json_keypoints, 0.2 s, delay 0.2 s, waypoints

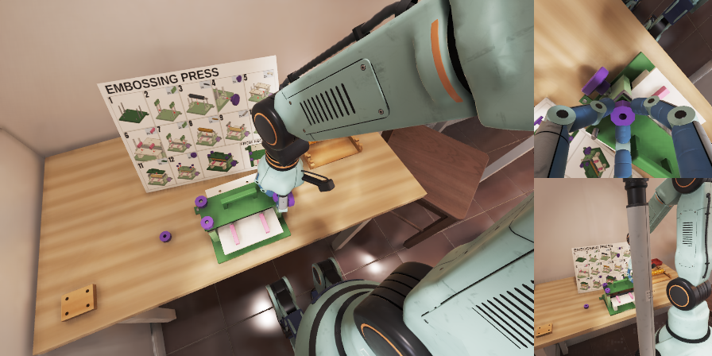R 259 67 132, 0 0 -100, -24 97 0, 21, tips 0 -19 146, 16 9 146, -16 9 146. Base. Head -22 60. Camera 39 185 642, 46 -19 -87, -37 -93 0
{"arm": {"points": [259.2, 67.5, 252.0, 263.6, 47.4, 132.0, 253.8, 87.5, 132.0], "thumb": [0.0, -18.9, 146.4], "index": [15.9, 8.8, 146.1], "middle": [-16.2, 9.2, 146.3]}, "base": [0.0, 0.0, 0.000], "head": [-0.383, 1.048]}

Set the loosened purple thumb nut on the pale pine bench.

{"arm": {"points": [259.8, 66.7, 253.0, 272.1, 62.1, 132.9, 247.0, 72.4, 133.0], "thumb": [0.0, -6.7, 141.1], "index": [1.1, 1.6, 138.1], "middle": [-0.3, -0.7, 137.3]}, "base": [0.0, -0.1, 0.000], "head": [-0.382, 1.046]}
